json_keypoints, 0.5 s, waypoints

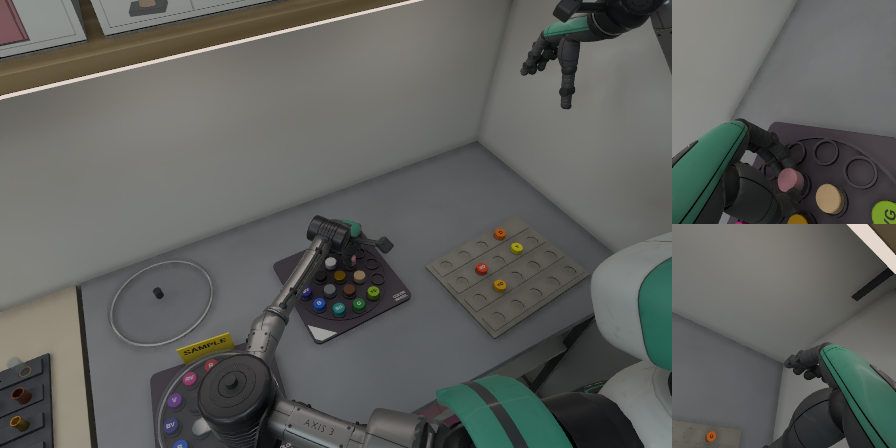R 570 -133 424, 0 0 -100, 100 0 0, 96, tips 15 -12 123, 21 106 124, 4 106 125, -13 107 122, -28 104 102. L 581 220 42, 0 1 -100, -88 47 0, 18, tips 15 -31 124, 24 -64 125, 7 -64 125, -10 -42 56, -22 -42 51. Base. Camera -14 377 821, 66 -14 -73, -24 -97 -3
{"right": {"points": [569.8, -132.6, 543.8, 511.7, -132.6, 423.8, 627.7, -132.7, 423.8], "thumb": [14.9, -12.0, 123.1], "index": [21.1, 105.6, 124.2], "middle": [3.9, 106.3, 125.3], "ring": [-12.5, 106.7, 121.6], "little": [-28.1, 104.4, 102.2]}, "left": {"points": [580.9, 219.7, 161.7, 564.4, 229.4, 41.7, 598.2, 211.2, 41.8], "thumb": [15.5, -30.9, 123.9], "index": [23.9, -64.2, 125.2], "middle": [6.8, -64.3, 125.3], "ring": [-10.1, -42.2, 56.1], "little": [-22.0, -42.2, 51.0]}, "base": [0.0, 0.0, 0.000]}

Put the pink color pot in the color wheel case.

{"right": {"points": [570.0, -132.6, 543.7, 511.9, -132.6, 423.8, 627.9, -132.6, 423.7]}, "left": {"points": [581.9, 219.7, 146.6, 571.8, 226.2, 26.5, 593.1, 214.7, 26.6], "thumb": [16.6, -46.5, 119.0], "index": [22.7, -56.7, 123.1], "middle": [6.3, -55.6, 122.1], "ring": [-10.6, -41.7, 56.7], "little": [-21.6, -42.2, 50.9]}, "base": [-0.3, -0.1, 0.000]}
